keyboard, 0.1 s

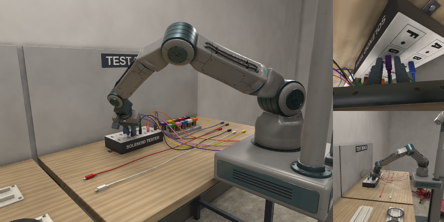R -166 301 999, 10 83 55, -98 -1 19, 20. Base. Camera 377, 0 20 98, 100 1 0

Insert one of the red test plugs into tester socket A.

> r3 s2 z6
